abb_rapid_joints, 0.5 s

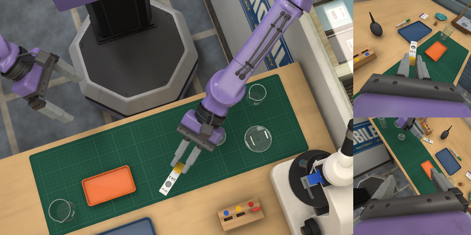R joints 135 91 70 144 83 74 -35, 394 -183 1020, 47 50 -73, 87 -41 27, 94. L joints 118 32 48 105 30 7 80, 594 1 904, 53 -67 -52, -78 -63 1, 19. Torso joints 650. Camera 738 -53 1999, -23 7 -97, 32 95 -1
T_ROB_R: MoveAbsJ [135.5,90.8,69.9,143.8,83.1,73.9,-34.6], vmax, fine, tool0;
T_ROB_R: g_MoveTo 94.0;
T_ROB_L: MoveAbsJ [118.3,31.5,47.7,104.7,30.0,7.5,79.9], vmax, fine, tool0;
T_ROB_L: g_MoveTo 18.9;
Set_torso [649.9];

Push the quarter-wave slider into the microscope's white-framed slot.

T_ROB_R: MoveAbsJ [135.5,90.9,69.9,143.8,83.1,73.9,-34.6], vmax, fine, tool0;
T_ROB_L: MoveAbsJ [123.8,30.1,48.7,109.9,27.1,34.7,85.6], vmax, fine, tool0;
T_ROB_L: g_MoveTo 0.1;
